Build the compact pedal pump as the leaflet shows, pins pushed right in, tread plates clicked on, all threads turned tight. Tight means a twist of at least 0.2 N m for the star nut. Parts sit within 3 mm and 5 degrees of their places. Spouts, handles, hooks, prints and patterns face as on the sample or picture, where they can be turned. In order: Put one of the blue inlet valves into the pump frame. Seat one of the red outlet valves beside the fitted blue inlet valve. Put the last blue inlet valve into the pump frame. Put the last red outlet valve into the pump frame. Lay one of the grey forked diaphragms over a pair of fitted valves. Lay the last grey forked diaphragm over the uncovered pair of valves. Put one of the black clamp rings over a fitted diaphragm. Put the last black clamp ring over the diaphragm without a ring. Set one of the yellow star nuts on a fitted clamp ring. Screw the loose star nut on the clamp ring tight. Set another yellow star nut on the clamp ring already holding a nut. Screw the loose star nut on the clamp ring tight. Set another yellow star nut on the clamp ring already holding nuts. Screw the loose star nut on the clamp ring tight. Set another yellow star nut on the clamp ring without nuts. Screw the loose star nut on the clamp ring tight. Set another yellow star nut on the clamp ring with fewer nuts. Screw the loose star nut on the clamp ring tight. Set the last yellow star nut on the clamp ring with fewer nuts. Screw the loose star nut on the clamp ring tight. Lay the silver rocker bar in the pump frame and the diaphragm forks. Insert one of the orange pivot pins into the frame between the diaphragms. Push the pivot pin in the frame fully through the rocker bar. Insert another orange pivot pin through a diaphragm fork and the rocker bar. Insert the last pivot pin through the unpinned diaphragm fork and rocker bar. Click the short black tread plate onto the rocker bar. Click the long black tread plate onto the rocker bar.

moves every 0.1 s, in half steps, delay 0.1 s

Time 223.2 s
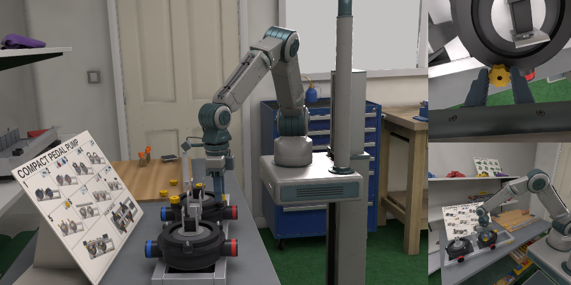C513 R501604548502600501540498592028e556500600

R506502502507620500500
R506502502506620499500
R506502502506620499500
R506502502506620499500e533526470
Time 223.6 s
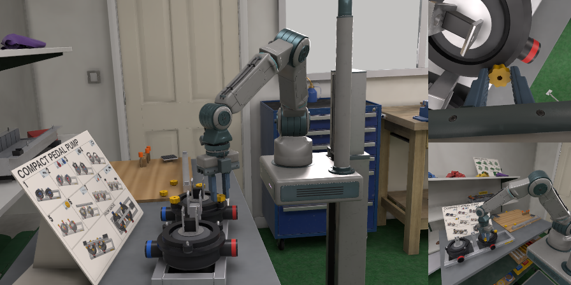C513 R501604548502600501595498530028e562504595

R506502502506620499500
R506502502504620501500
R506502502504612501500
R506502502504572501500
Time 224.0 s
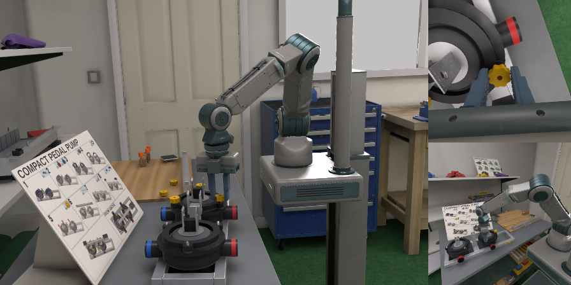C513 R501604548503600501585498448028e568508590

hold
R506502502503504500500
hold
R504502501503500500510
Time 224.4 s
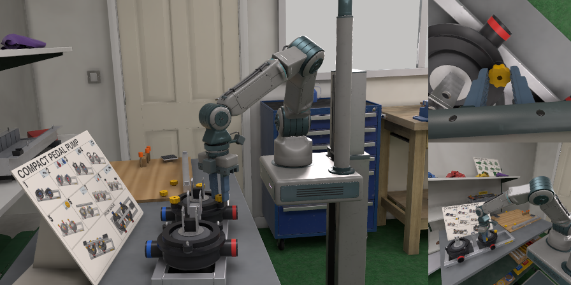C513 R501604548503600501572499430028e569509589

R506502502503498500505
R502500501503490500500
R500500500501452498500
R500500500498410499500
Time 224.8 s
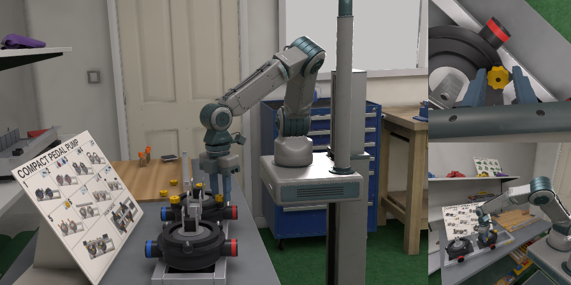C513 R502604548503600502575499434033e569509589

R500500500497384498500
R500500500495378496500e471480521
R501500498496378495500
R501500498495380496500
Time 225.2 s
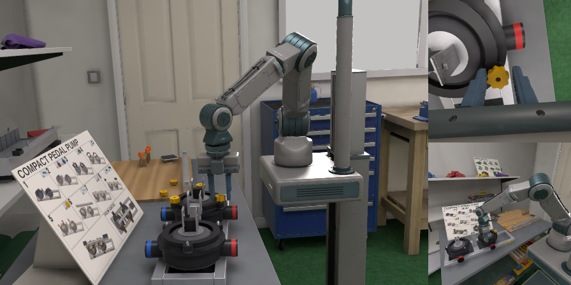C513 R502604548503600503600497508034e563504594

R501500498497380498500
R500498500497380498500
R500498500498380496500
R500498500496380495500
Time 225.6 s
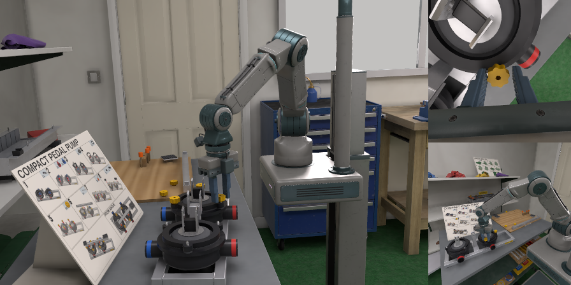C513 R502604548502600503559496581033e556501599

R499500502495380496500
R499500502497380498500e475492519
R500500500497380498500
R501500498497380498500
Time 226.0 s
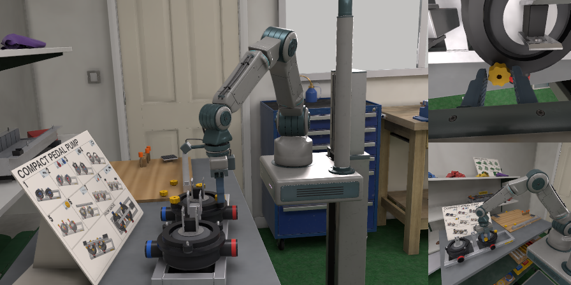C513 R502604548503600503478498598033e550499603

R499498502497380498500
R499498502497380498500
R500500500497380498500
R500502500497380498500
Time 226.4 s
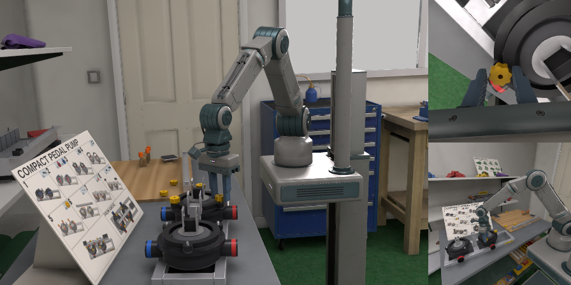C513 R502604548503600502412501547033e544498607

R499500502498380496500e475500513
R499500502498380496500
R500500500497380498500
R500500500497380498500
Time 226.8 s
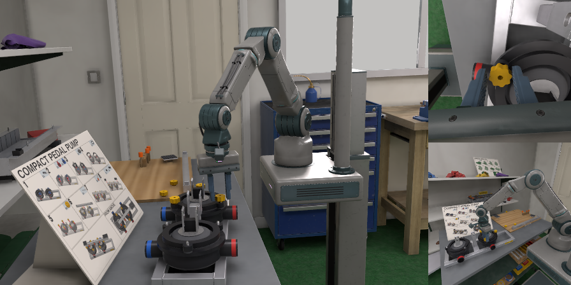C513 R502604548503600503407504465033e538498611

R500498500497380498500
R500500500497380498500
R499500502497380498500
R499500502497388498500
